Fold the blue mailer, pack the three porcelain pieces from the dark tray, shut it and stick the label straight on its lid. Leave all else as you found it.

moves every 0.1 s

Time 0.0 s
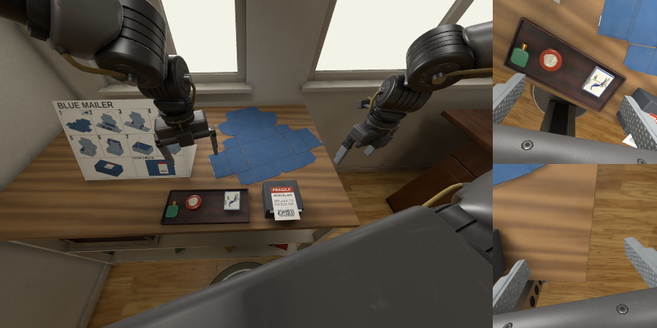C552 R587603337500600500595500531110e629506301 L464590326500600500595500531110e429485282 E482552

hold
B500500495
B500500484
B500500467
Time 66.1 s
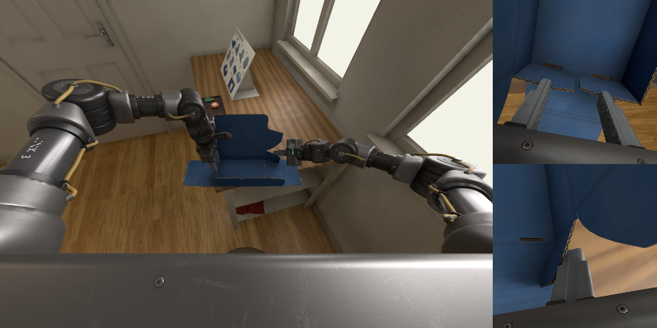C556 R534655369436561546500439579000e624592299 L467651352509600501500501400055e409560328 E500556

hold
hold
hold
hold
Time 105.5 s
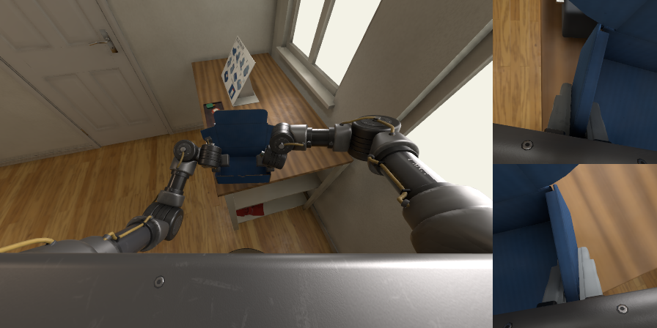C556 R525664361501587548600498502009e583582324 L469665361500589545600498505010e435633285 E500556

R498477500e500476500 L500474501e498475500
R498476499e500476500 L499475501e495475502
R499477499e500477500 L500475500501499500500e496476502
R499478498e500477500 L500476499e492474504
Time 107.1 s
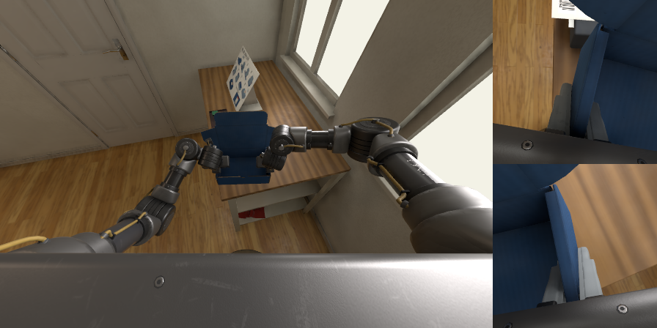C556 R525666361500587549600499502009e584583323 L469667360499589545600498505010e428630289 E500556

Le502504495 B500500532
R497500499 L499498501 B500500539
L499498500 B500500546
L499498500 B500500552
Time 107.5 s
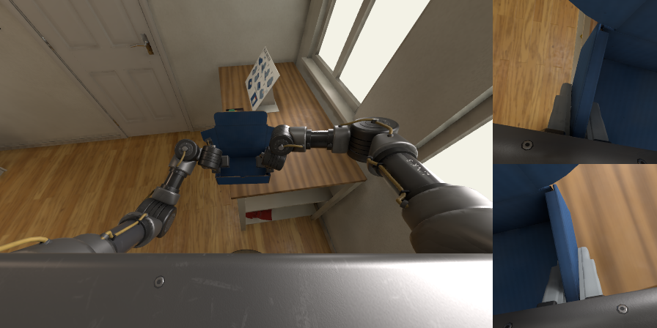C556 R525666361500587548600499502009e583583324 L468667360499589545600498505010e429631287 E500556

B500500558
B500500563
R498500499 B500500569
L499498500 B500500574
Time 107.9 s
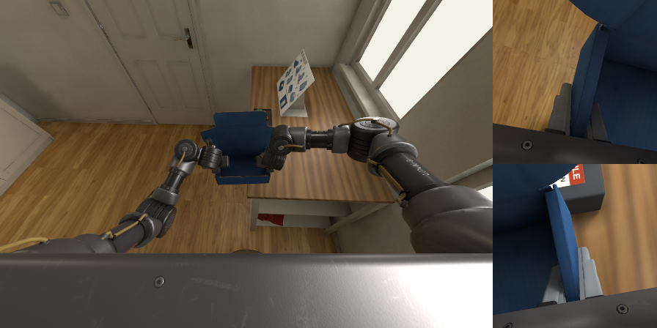C556 R525666361500587548600499502009e585583321 L468667360499589545600498505010e431631289 E500556

B500500576
B500500580
R499500498 B500500583
B500500586
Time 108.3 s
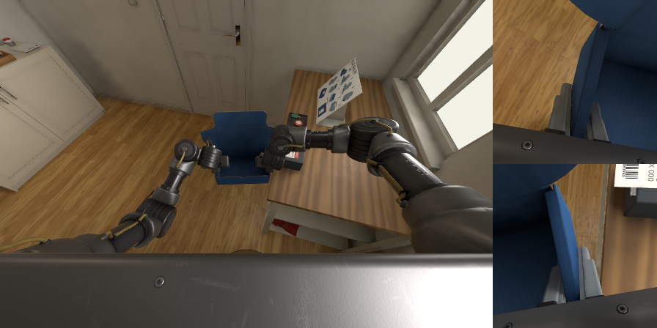C556 R524666361500587548600499502009e586583321 L468667360499589545600498505010e431631289 E500556

B500500588
B500500589
B500500589
B500500589
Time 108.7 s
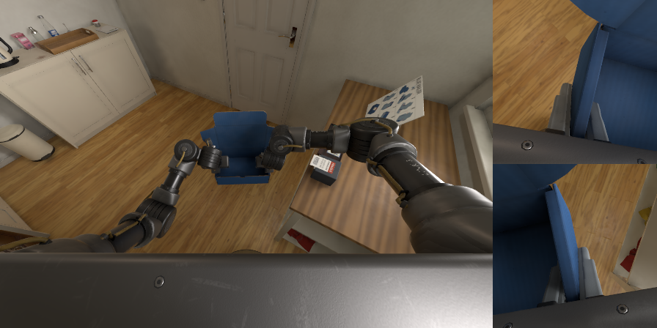C556 R524666361500587548600499502009e583583324 L468667360500589545600498505010e429631287 E500556

B500500587
B500500586
B500500584
B500500580
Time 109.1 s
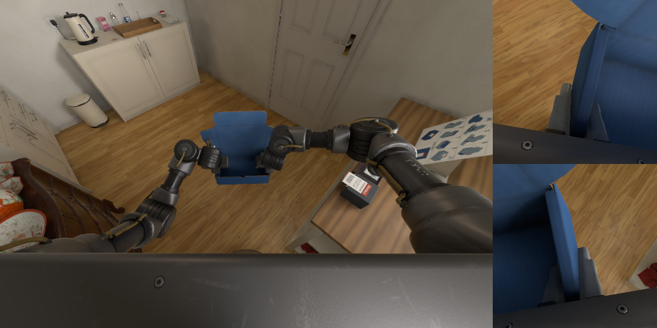C556 R525666361500587548600499502009e586583321 L468667360500589545600498505010e431631289 E500556

B500500579
B500500575
B500500570
B500500564
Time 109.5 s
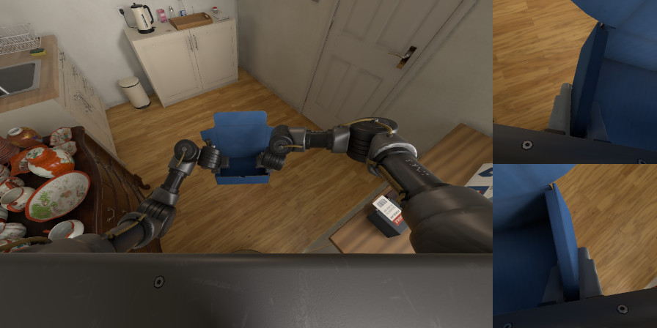C556 R525666361500587548600499502009e585583322 L468667360500589545600498505010e431631288 E500556

B500500559
B500500554
R500500499 L502498501 B500500547
B500500540
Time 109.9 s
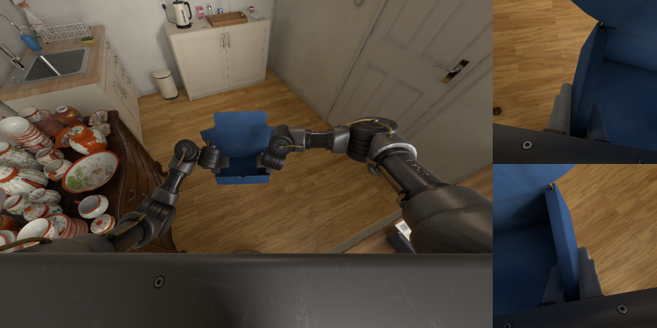C556 R525666361500587548600498502009e584583323 L468667360500589545600498505010e430631288 E500556

R500500499 B500500533
B500500527
R500500498 B500500519
L502498500 B500500511
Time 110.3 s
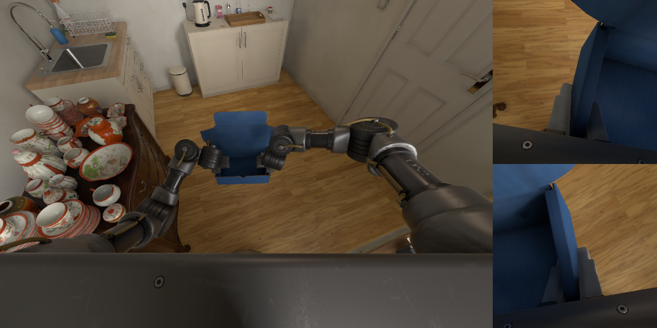C556 R525666361501587549600498502009e583583323 L468667360500589545600498505010e429631287 E500556

R501500498 Le496496507
B503500497
R500500499 B509500490
B516500481
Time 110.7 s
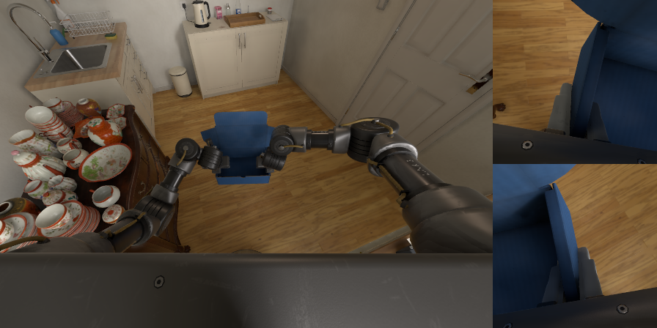C556 R525666361500587549600499502009e583583325 L469667361500589545600498505010e428630289 E500556

B523500474
L502500504e504504496 B529499467
R501501500 Le503503497 B535499460
B541498454
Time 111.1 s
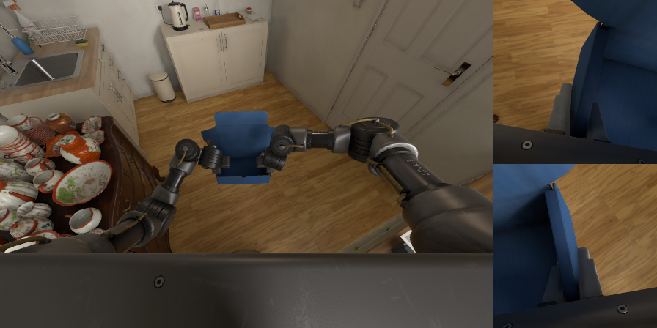C556 R526666361501587548600498502009e584583324 L469667360500589545600498505010e429631288 E500556

B546498449
L501498502 B551497442
B555497438
B560496434
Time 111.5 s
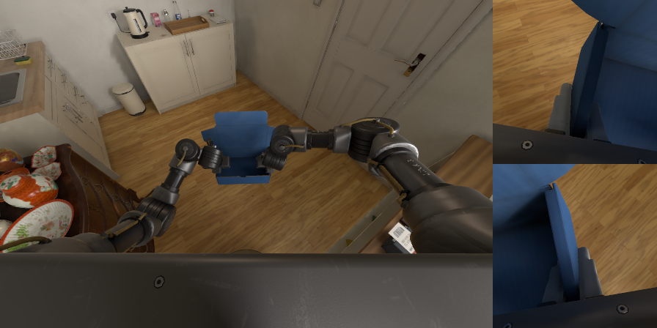C556 R526666361501587549600498502009e581583323 L469667360500589545600498504010e428631283 E500556

R501500499 L502498501 B565496429
B567495426
L502498502501500500500 B570495422
B573494419
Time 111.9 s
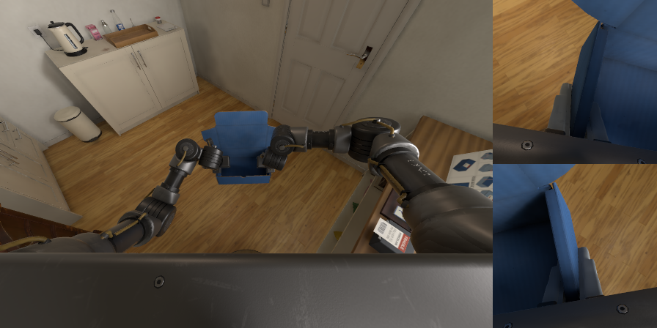C556 R526666361501587549600499502009e581583322 L469667360500589545600498504010e427631282 E500556

B575494418
B577494416
B577494416
B577494414
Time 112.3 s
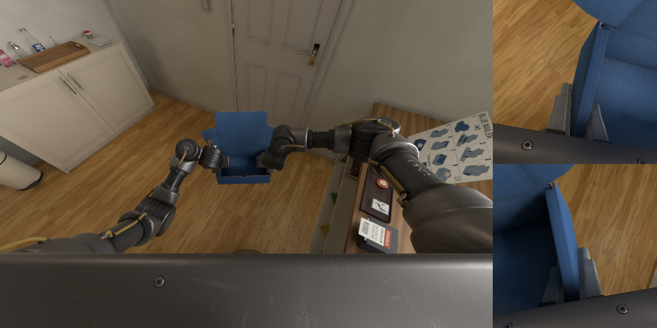C556 R526666361501587548600498502009e581583322 L469667360500589545600498504010e427631281 E500556

B576493415
B575494416
B574494419
B572494422
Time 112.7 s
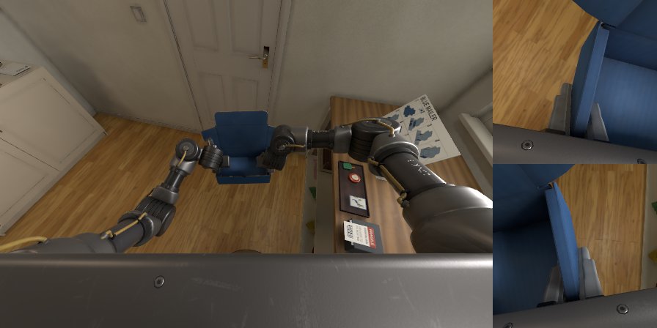C556 R526666361500588548600499502009e581583322 L469667360500589545600498504010e427630282 E500556

B569494423
B568495426
L502497500501499500500 B563495432
L501497500 B559496436
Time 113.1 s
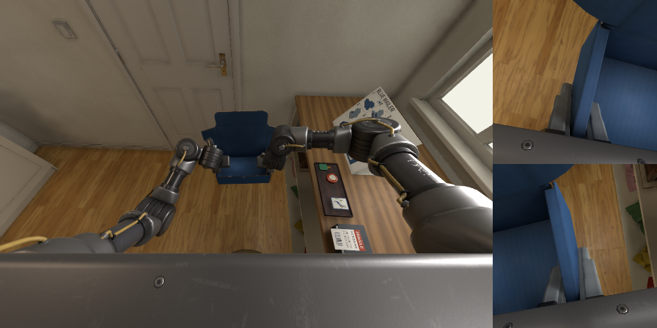C556 R526666361500588548600499502009e584583323 L469667360500589545600498504010e429630288 E500556

B554496440
L500497499 B550496447
R498499497 B545497451
B538498461
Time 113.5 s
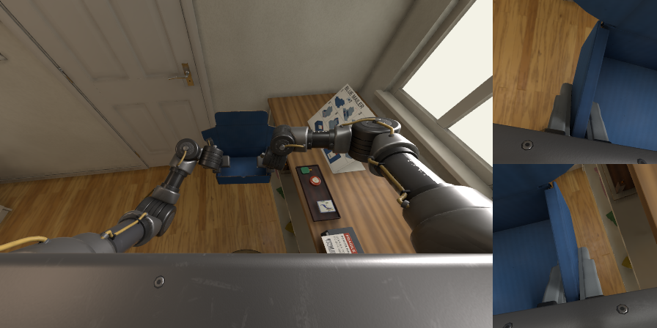C556 R525666361500588548600499502009e582583322 L469667360500589545600498504010e428631284 E500556

B532498468
L499497498 B527498473
R498499497 B520499482
L499497499 B514499489
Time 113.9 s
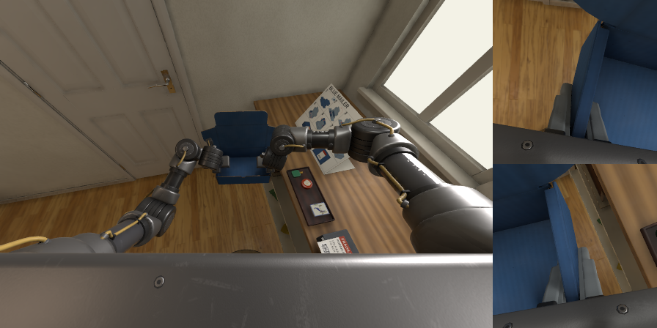C556 R525666361500588548600499502009e583583323 L469667360500589545600498504010e428631286 E500556

R497499498 Le496497505 B507499495
B502499496
B500499492
B500499482
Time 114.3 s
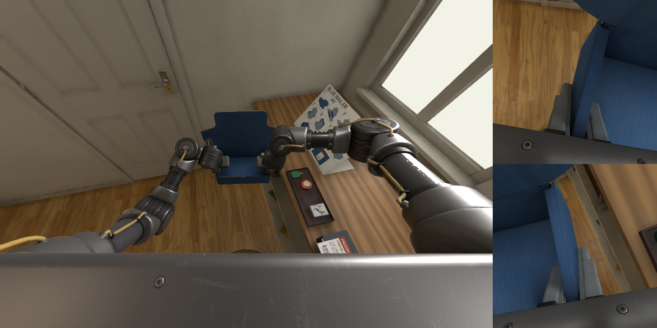C556 R525666361501587549600498502009e583583325 L469667360500589545600498504010e428630289 E500556

B500499473
R501501500 Le504504495 B500499467
R501501499 B500499460
L501498500 B500499454
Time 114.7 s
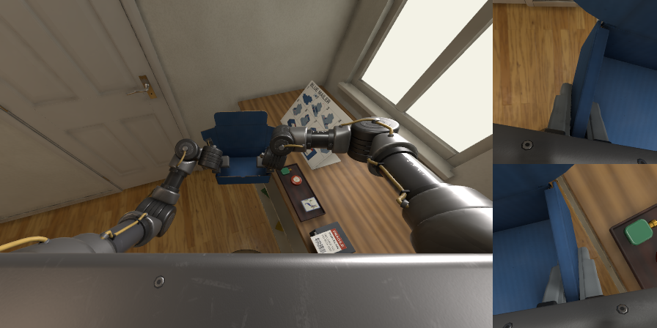C556 R525666361500588548600499502009e581583325 L469667360500589545600498504010e428631286 E500556

L501497500 B499499447
R500500499 B499499440
L502498501 B499499434
R501500499 B500499429
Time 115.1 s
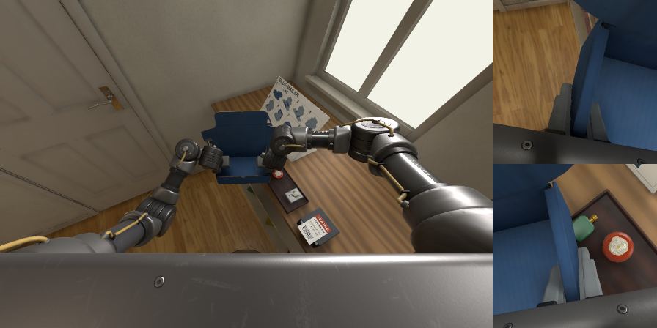C556 R526666361500587548600499502009e581583326 L469667360500589545600498504010e427631286 E500556

B500499426
B499499422
B499499419
B499499415
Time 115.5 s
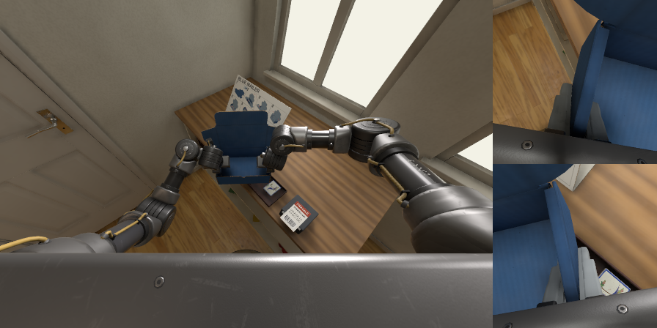C556 R526666361500587548600498502009e580583326 L469667360500589545600498504010e427631285 E500556

R500500498 L501497501 B499499413
B499499413
L501498501 B499499411
B499499412
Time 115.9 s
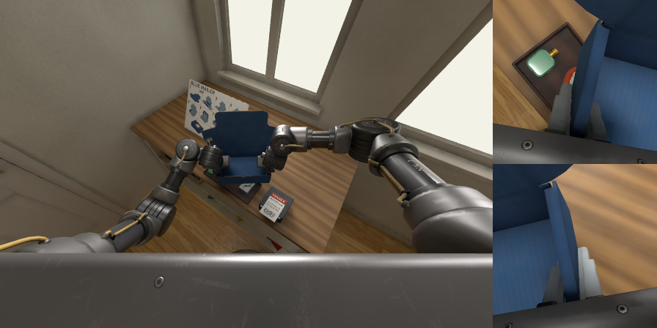C556 R526666361500588548600499502009e584583323 L469667360500589545600498504010e429631288 E500556

B499498413
B499498416
B498498420
B498498422
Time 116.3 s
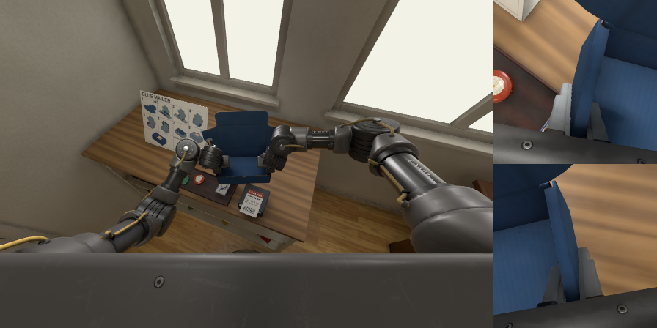C556 R526666361500588548600499502009e584583323 L469667360500589545600498504010e428631288 E500556

B498498426
B498498429
B498498436
R498500499 B498498442
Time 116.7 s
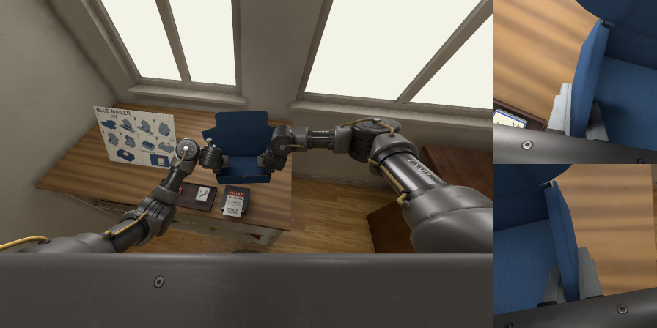C556 R526666361500587548600499502009e581583325 L469667360500589545600498504010e427631286 E500556

L499498501 B499498449
B499498456
B499498464
R498500499 L499498500 B498498472
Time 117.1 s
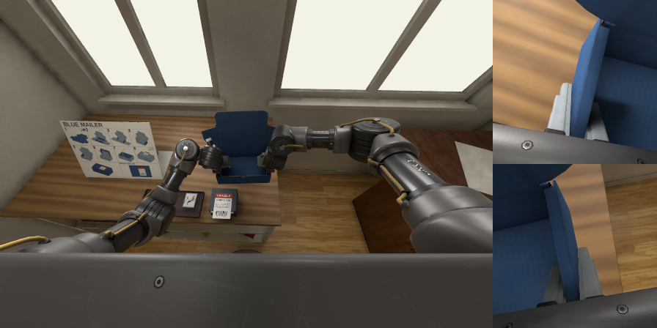C556 R526666361500587548600499502009e582583324 L469667360500589545600498504010e428631287 E500556

B499497478
B499497485
R497500499 L499498501e495496505
Le495496505
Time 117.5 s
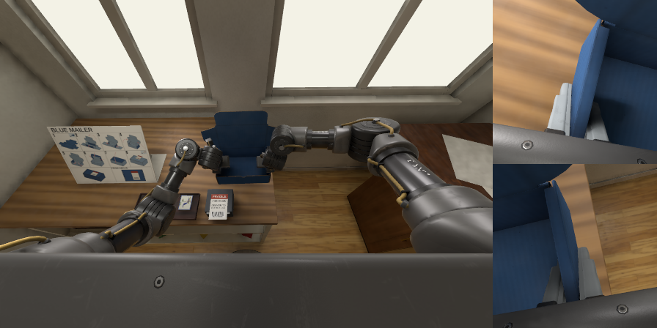C556 R525666361500587549600499502009e583583324 L469667360500589545600498505010e428631288 E500556

hold
hold
hold
hold
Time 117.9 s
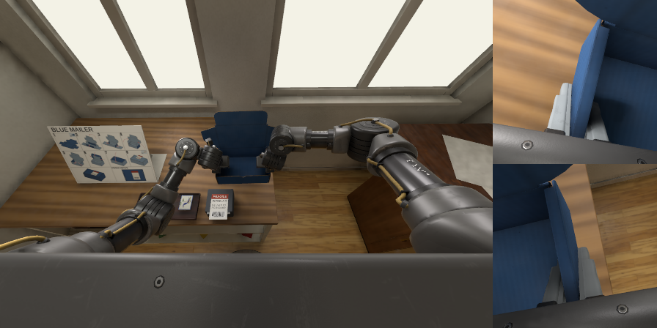C556 R525666361501587548600498502009e583583324 L469667360500589545600498504010e428630289 E500556

hold
hold
hold
R503507508500501500500 L504505509501501500500 B500500500
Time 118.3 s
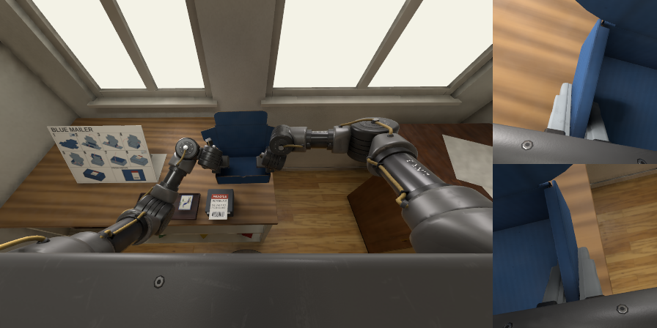C556 R525666361501587548600498502009e583583324 L469667360500589545600498504010e428630289 E500556

R506515515501501501500 L507512518503503501500
R507523520501502501500 L508518524504504501500
R505526518501502501500 L507521523504503501500
R504529513 L505524518504502500500
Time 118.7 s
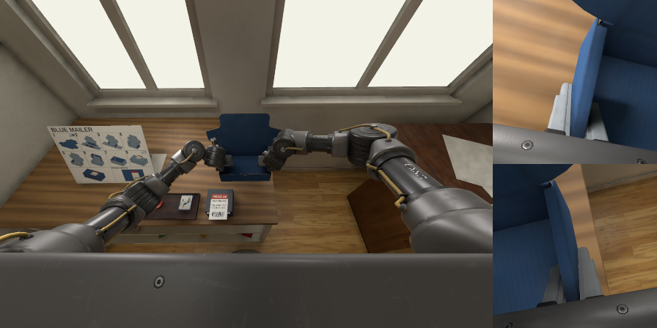C556 R528673367500587550600499500009e584586322 L471674367500588547600500501010e417623296 E500556

R502531507e492513496 L503528511
R501533502 L502530506503501500500
R500531501 L501529504
R500527500499501500500 L501525503502501500505
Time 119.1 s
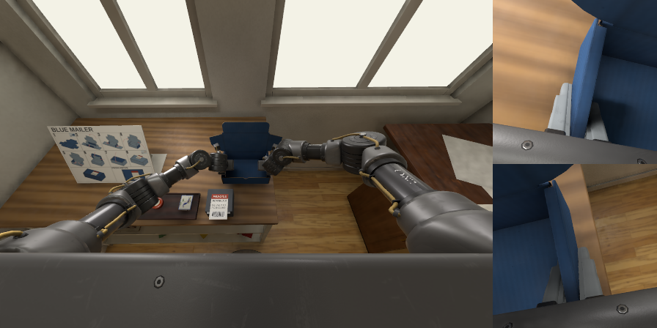C556 R529687370500586551600500500009e582592320 L472687371500587549600500500010e415620298 E500556

R500521500 L501519502
R500516499 L501514501
R500512499 L501510500
L501505500
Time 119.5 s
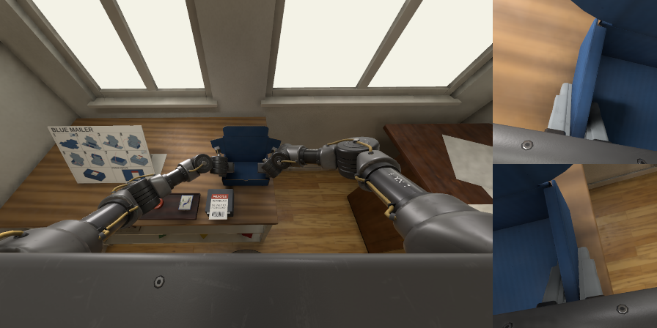C556 R528692371501587550600500499010e579596319 L472692372500588548600500499010e417621299 E500556

R500506499500500500521 L501504500502500500521
L501504501503500500500
hold
hold
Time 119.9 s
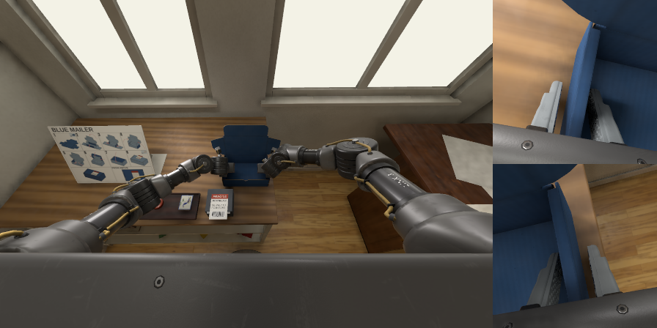C556 R528693370500587549600500499031e579596319 L473693372501587549600500499031e417621299 E500556

hold
hold
R500500500 L498501500
R500489499e505492504 L498489498e492497501
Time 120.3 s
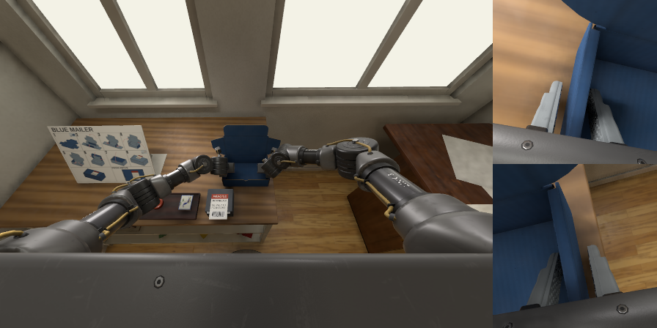C556 R528692370500587549600500499031e579596319 L473692371501587549600500499031e417621299 E500556

R501475498e509485506 L498476496
R501464497e513480507 L499464495
R501462494e513481506 L500462492
R500463492e510483506 L500463491500500500500
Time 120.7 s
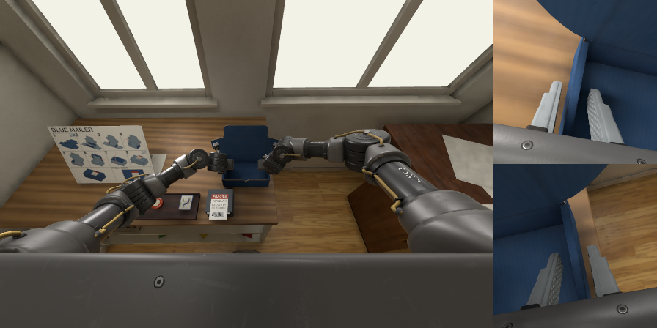C556 R528680368500587550600500499031e583590321 L472680369501587550600500499031e414620298 E500556

R501465493e509485505 L499466493
R501478496e505490503 L499478496
R500490499e501495502
L500499499
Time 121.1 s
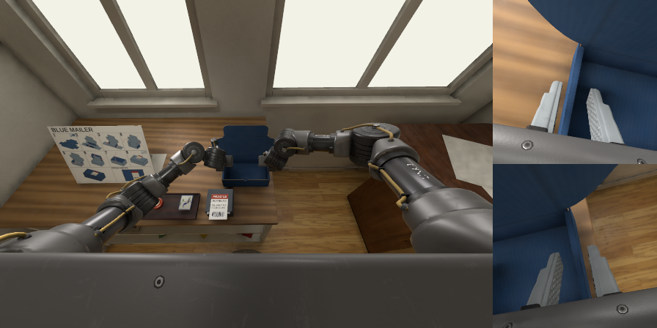C556 R528672367501586550600500499031e585586322 L472672367501587550600500499031e415622296 E500556

L500500500
hold
hold
hold
R500500499
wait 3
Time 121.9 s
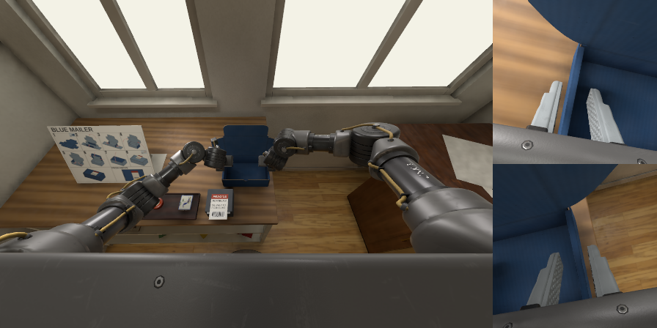C556 R528672366501587550600500499031e585586322 L472672367501587550600500499031e416623296 E500556

R512501497494492498510 L506495498501515504540
R524502495488485497500 L512490497502530509540
R533500495485479497500 L514487495503539512540
R533498494485477499500 L513488493503540513540
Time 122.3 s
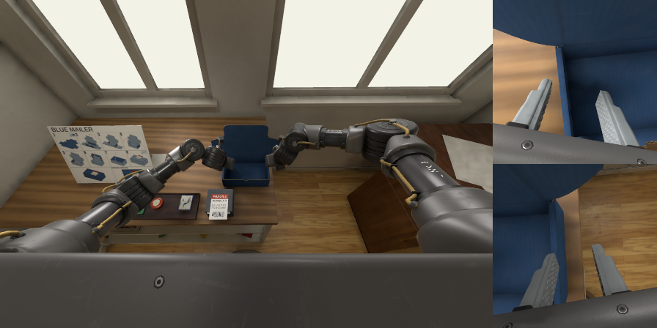C556 R537672364495593536598498520041e593582322 L476668365510586550592512462060e413619299 E500556

R532494495487475501500e533478495 L509490491503540514540
R528490496488474504500 L506491489502540514500
R524485498491473507500 L501494488502540514500
R522483499493473509500 L499495487502540514500
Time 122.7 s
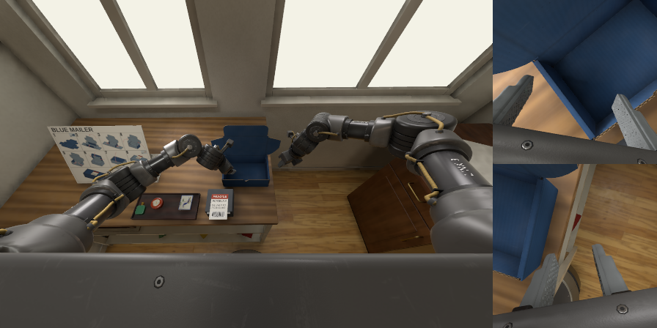C556 R548668363479596518585508552041e605574319 L478666361519587546555529422093e407612304 E500556

R520479502496474511500 L495497486501540515500
R517477504498475513500 L492497485500540515500
R514474507501475515500 L486498485500539515500e486478511
R512472509503476516500 L483499484499540515500
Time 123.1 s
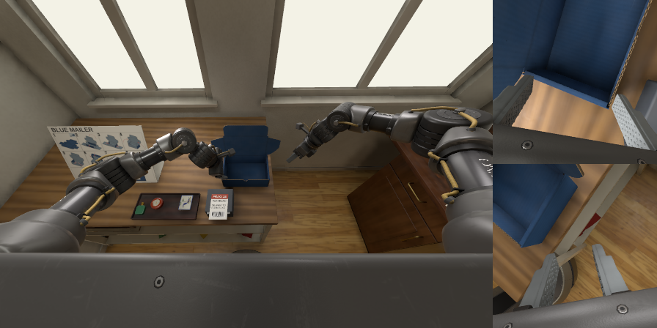C556 R554659365459591506560522577041e614569315 L474665356523591535501536407093e402605308 E500556

R509469511506478516500 L478499485498540515500e484472512
R509467512508479517500 L474499485497540514500e483464515
R509467512510480517500 L469499485496540514500e482461514
R508466513512481517500 L465498485495541513500e483459513
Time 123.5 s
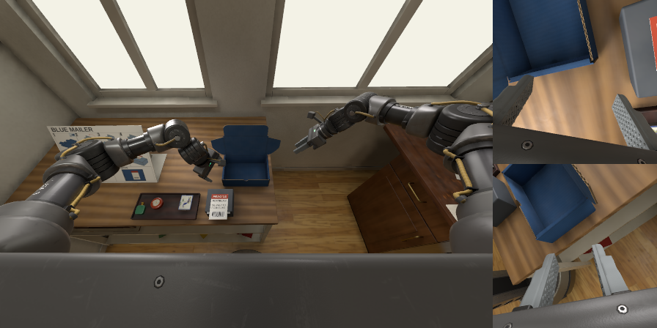C556 R558646370439579501531523592041e619564313 L464664350519596520446527420093e395592313 E500556

R508464514514483517500 L460496485493542513500e485456512
R508463514515484518500 L454494485491541512500e485456510
R509463514516486517500 L449491484489541510500e487456508
R509465512516487516500 L444488484487542509500e487454506
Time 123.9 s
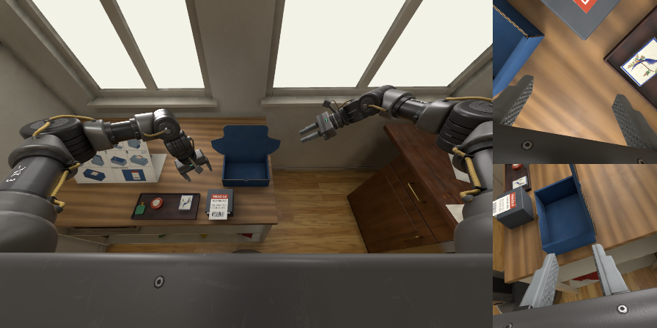C556 R561632375422563501507507600041e621562312 L446662344510600500409509459093e390576316 E500556

R507476508511492510500 L440483483484542506500e490448506
L441481482483539504500e496449507
L461485488488525502500e500465505
R499500500 L482493495
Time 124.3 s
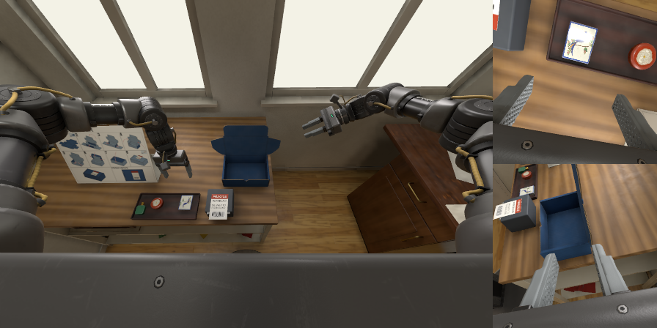C556 R562628376418558501502500600041e622561312 L427656338500598480400500501093e387558318 E500556

hold
hold
hold
hold
hold
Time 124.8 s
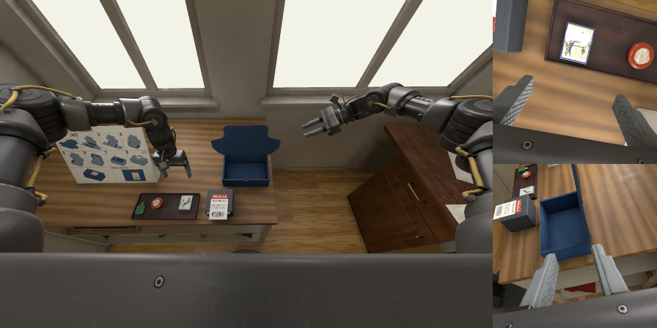C556 R562628377418558501502500600041e622561311 L427656338500598479400500501093e387557319 E500556

R500502500 L500502500
R500509500e501508500 L500508500e500508500
R500518500e501517499 L500517500e500517500
R500525500500500501500e501526499 L501525499e500525500
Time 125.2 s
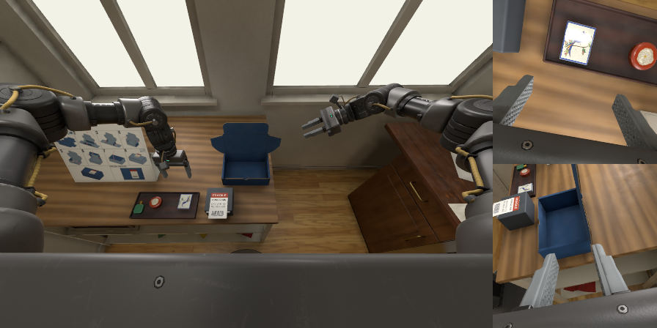C556 R562628377418558501502500600041e622559312 L427656338500598479400500501093e387556319 E500556

R500527500e500527500 L501528500e500527500
R500527500e499526500 L500527500e501526500
R500522500e500522500 L500522500e500522500
R500514500e501516499 L500514500e499515500
